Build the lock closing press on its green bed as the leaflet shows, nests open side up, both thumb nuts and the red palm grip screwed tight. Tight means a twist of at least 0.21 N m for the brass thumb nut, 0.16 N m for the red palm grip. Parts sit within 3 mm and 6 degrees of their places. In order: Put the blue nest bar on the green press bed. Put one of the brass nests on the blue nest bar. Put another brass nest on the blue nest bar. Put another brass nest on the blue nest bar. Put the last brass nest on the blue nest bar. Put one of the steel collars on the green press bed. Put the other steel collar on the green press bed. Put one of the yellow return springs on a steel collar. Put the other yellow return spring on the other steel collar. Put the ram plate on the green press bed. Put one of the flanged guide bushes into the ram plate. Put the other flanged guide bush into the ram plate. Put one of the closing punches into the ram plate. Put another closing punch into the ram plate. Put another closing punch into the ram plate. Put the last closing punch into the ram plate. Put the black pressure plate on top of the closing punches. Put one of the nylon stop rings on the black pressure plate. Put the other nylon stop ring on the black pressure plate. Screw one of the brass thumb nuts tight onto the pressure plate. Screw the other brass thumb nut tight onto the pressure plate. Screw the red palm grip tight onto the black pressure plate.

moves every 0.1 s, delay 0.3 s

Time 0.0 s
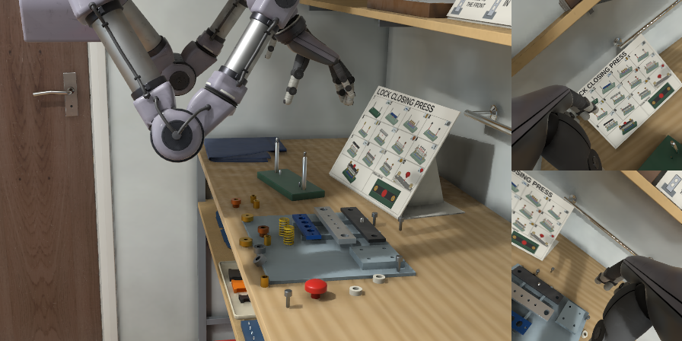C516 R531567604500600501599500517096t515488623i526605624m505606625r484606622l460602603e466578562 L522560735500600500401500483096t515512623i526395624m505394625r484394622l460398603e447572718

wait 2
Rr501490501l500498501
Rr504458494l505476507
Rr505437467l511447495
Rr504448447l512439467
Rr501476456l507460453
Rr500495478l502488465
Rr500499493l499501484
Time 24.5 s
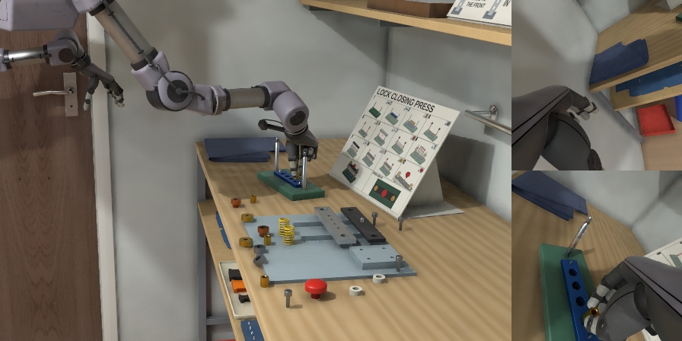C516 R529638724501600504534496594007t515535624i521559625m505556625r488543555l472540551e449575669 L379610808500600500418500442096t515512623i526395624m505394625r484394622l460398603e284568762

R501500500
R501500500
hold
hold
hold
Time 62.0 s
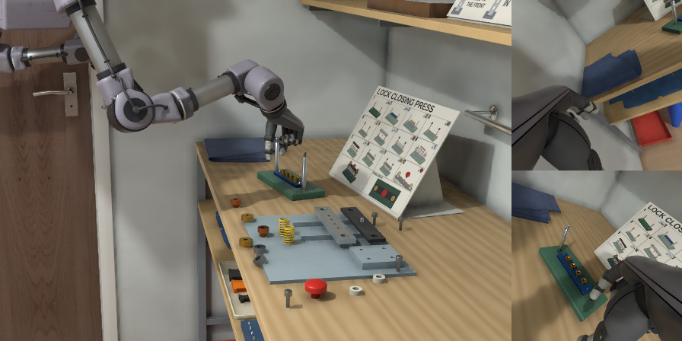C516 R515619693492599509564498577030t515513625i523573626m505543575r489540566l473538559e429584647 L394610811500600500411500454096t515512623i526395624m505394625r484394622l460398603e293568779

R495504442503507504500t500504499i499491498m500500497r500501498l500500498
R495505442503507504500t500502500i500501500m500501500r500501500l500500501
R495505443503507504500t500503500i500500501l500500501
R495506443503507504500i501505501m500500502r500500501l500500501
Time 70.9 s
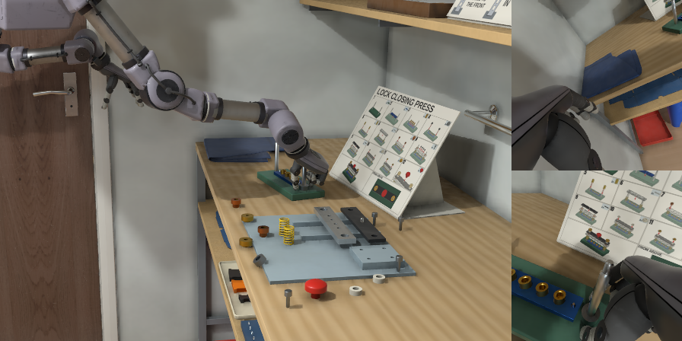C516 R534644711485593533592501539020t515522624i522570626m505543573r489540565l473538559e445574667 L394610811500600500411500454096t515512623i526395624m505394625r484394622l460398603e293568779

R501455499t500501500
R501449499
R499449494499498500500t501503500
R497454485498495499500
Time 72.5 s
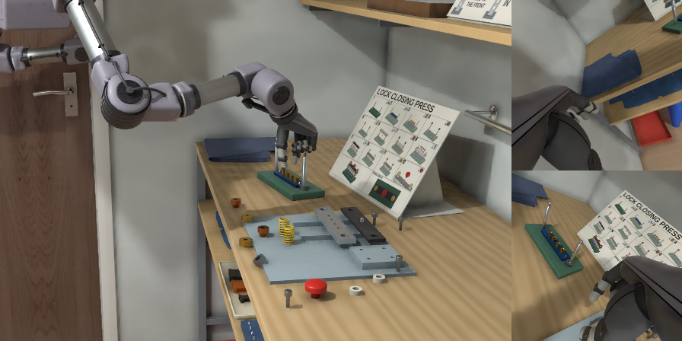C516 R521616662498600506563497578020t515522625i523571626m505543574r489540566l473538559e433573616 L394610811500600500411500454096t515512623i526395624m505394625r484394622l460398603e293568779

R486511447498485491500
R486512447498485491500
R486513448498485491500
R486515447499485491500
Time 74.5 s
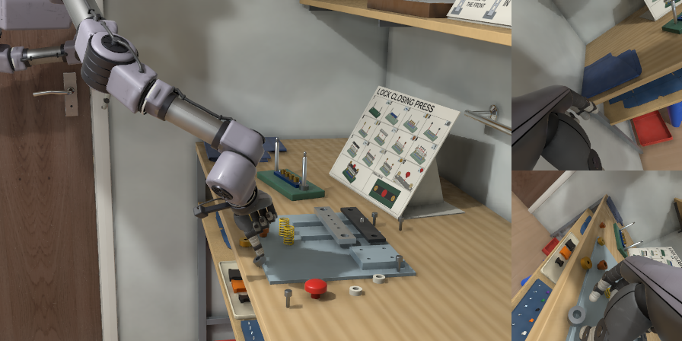C516 R503642592537593509498491600020t515522625i523571626m505543574r489540566l473538559e431549589 L394610811500600500411500454096t515512623i526395624m505394625r484394622l460398603e293568779

R500508500t500505500
Rt500505500i500495500
R500501500t500505500i500495500
Rt500505500i500494500
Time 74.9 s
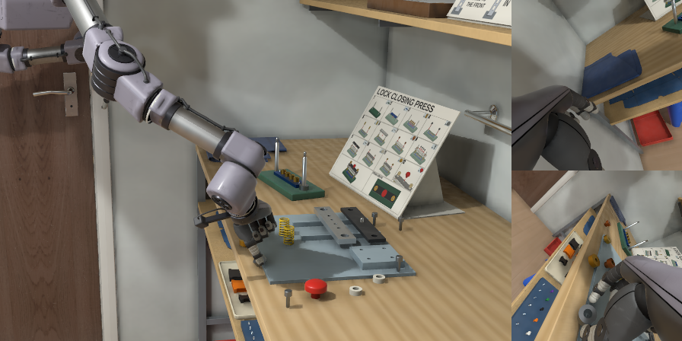C516 R503647593537593509497492600015t515525625i522568626m505543574r489540566l473538559e433554594 L394610811500600500411500454096t515512623i526395624m505394625r484394622l460398603e293569779

Rt500502499i500497499
R500499500t501506498i500493497m500500498r500500499l500500499
R500498500t501511497i499489496m500500497r500500497l500500497
R500498500t501512497m500500497
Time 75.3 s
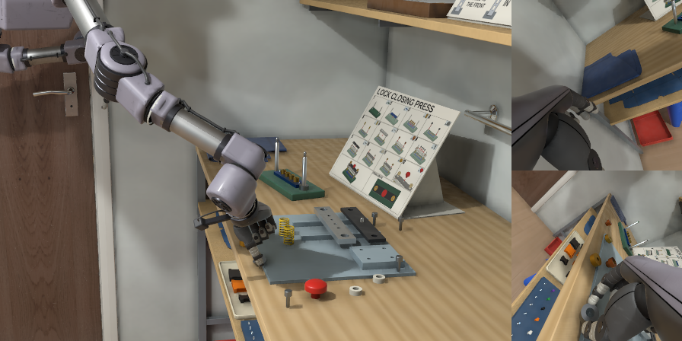C516 R503647593536593509497492600011t515528625i522564626m505543574r489540566l473538559e434555595 L394610811500600500411500454096t515512623i526395624m505394625r484394622l460398603e293568779

Rm500500497r500500497
R500499500t502512497m500500497r500500497l500500498
Ri499489497m500500497l500500498
Rt503511497m500500497r500500497l500500498
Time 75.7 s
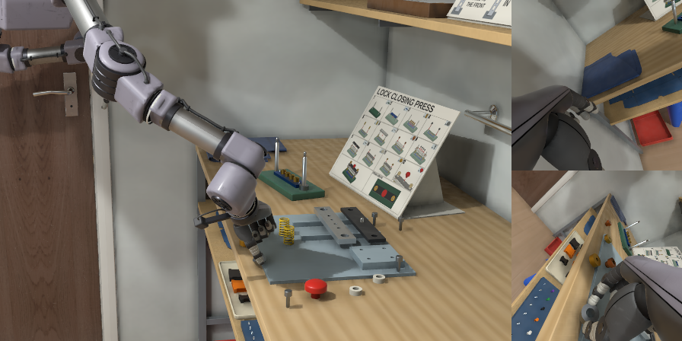C516 R503647593536593509497492600009t514529624i522563625m505543571r489540563l473538557e434554595 L394610811500600500411500454096t515512623i526395624m505394625r484394622l460398603e293568779

Rm500500497r500501497l500501498
R501498500
R501488499m500500497r500501498l500501498
R500477499
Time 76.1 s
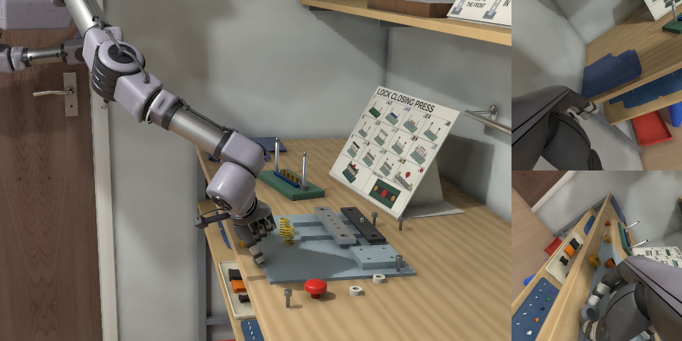C516 R503647593536593509497492600009t514529624i522563626m505543568r489540560l473538555e433554594 L394610811500600500411500454096t515512623i526395624m505394625r484394622l460398603e293568779

R499472499m500501498r500501498l500501498
R500473500
R500483501
Rm500501499r500501499
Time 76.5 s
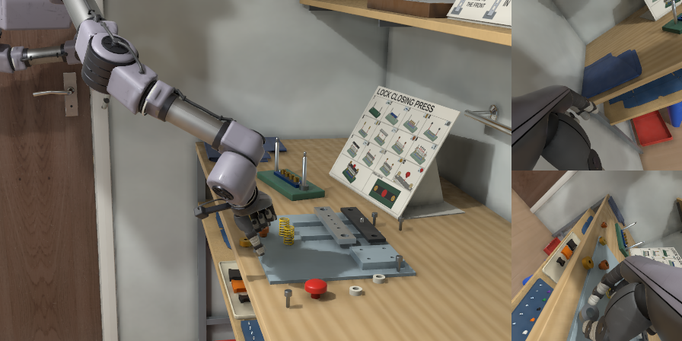C516 R503640592536593508497492600009t515529624i522564626m505543564r488541557l472539552e431550590 L394610811500600500411500454096t515512623i526395624m505394625r484394622l460398603e293568779

hold
hold
B500499501
B499494510
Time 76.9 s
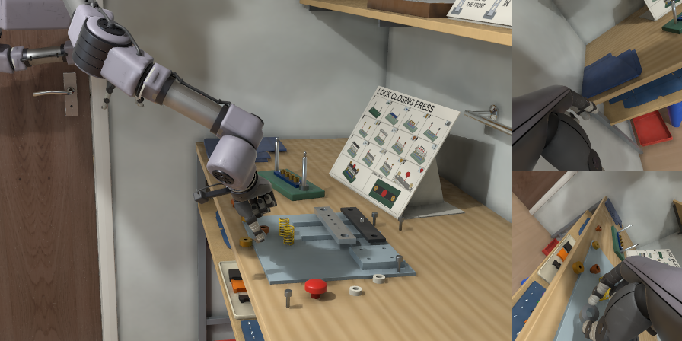C516 R503634593536593508497492600010t515529624i522564626m505545563r488542556l472540551e429542584 L394610811500600500411500454096t515512623i526395624m505394625r484394622l460398603e293568779

B498486526
B498476544
B498469556
B497465563
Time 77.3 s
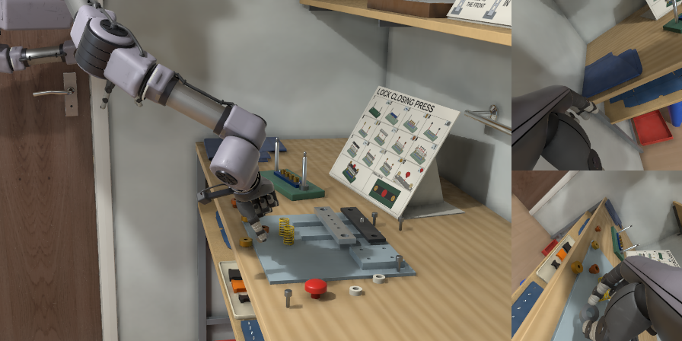C516 R505635594536593510495492600010t515529624i522564626m505545563r488543555l472540551e430542584 L392610811500600500412500452096t515512623i526395624m505394625r484394622l460398603e293568778

B497465563
B497469556
B498476544
B499486527
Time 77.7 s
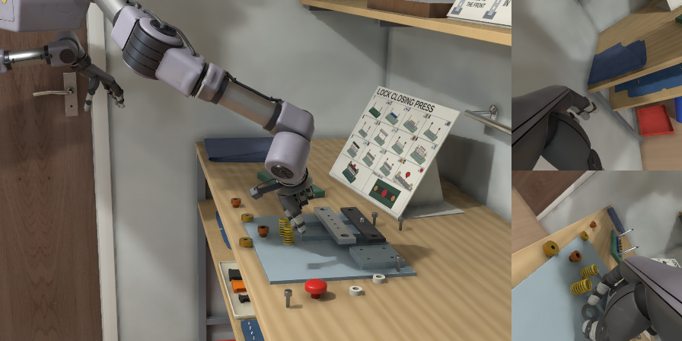C516 R527634607534593515479492597010t515529624i522564626m505545563r488543555l472540551e452542585 L378610802500600500421500438096t515512623i526395624m505394625r484394622l460398603e286568755

hold
hold
hold
hold
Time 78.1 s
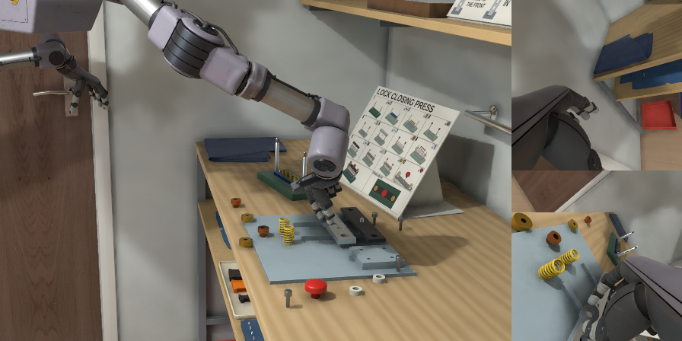C516 R540634618532593519468492594010t515529624i522564626m505545563r488543555l472540551e471542588 L370610795500600500429500430096t515512623i526395624m505394625r484394622l460398603e284568735

hold
hold
R498497512499503501500
R496493526498507503500
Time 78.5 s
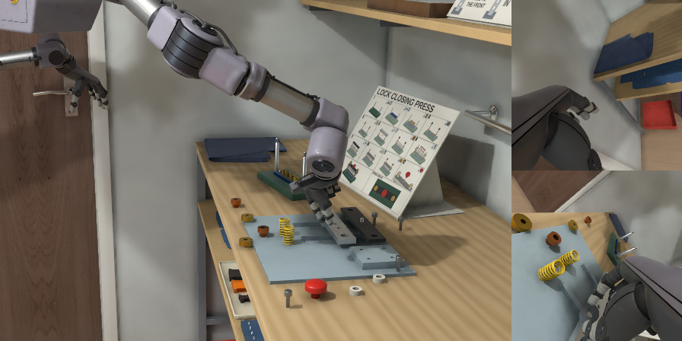C516 R539634618532593519468492594010t515529624i522564626m505545563r488543555l472540551e471542588 L370610795500600500428500430096t515512623i526395624m505394625r484394622l460398603e284568735

R494491539498511505500
R492489548497514507500
R490488553497515507500
R490488554498515507500
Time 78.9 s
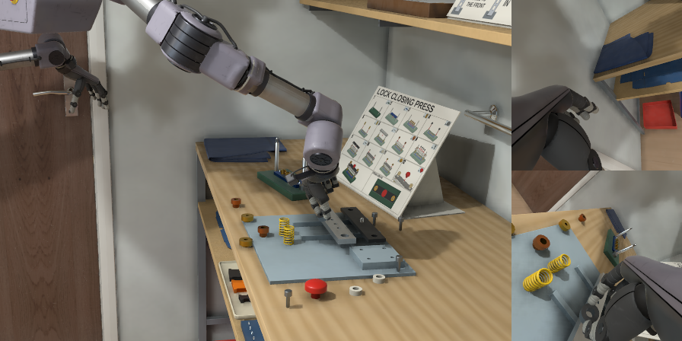C516 R538633623531594516473493596010t515529624i522564626m505545563r488543555l472540551e470539586 L370610795500600500428500430096t515512623i526395624m505394625r484394622l460398603e284568735

R491488553499515507500
R492488555500516507500
R492488554500516507500
R492489553500516507500t504510498i499488496
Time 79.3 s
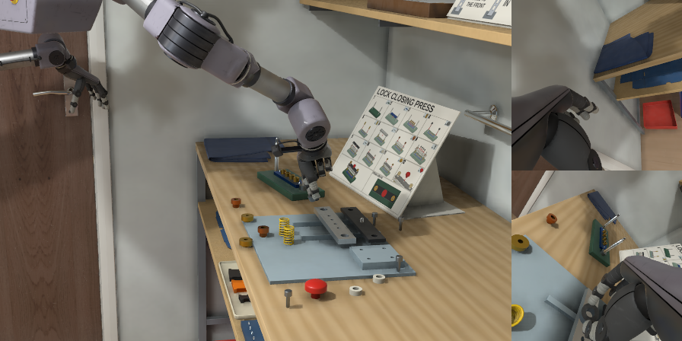C516 R534628647522597506497495600010t515529624i522564626m505545563r488543555l472540551e469537584 L370610795500600500428500430096t515512623i526395624m505394625r484394622l460398603e284569735

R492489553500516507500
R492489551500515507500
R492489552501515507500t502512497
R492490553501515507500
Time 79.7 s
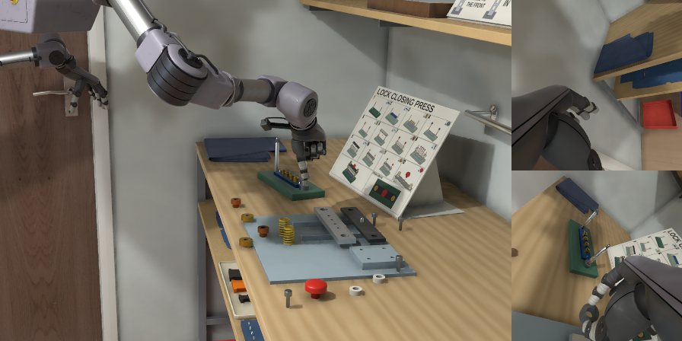C516 R530623670512599502520496598010t516529624i522563626m505545563r488543555l472540551e462555592 L370610795500600500429500430096t515512623i526395624m505394625r484394622l460398603e284569735

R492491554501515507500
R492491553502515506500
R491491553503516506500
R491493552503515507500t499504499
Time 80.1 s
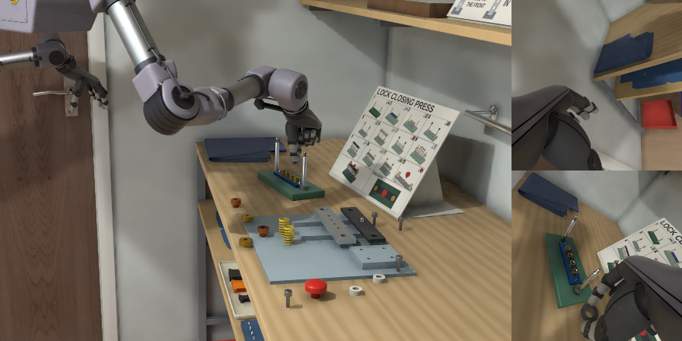C516 R527618692501600502542498591011t516528625i522563625m505545563r488543555l472540551e457575613 L370610795500600500429500430096t515512623i526395624m505394625r484394622l460398603e284569735

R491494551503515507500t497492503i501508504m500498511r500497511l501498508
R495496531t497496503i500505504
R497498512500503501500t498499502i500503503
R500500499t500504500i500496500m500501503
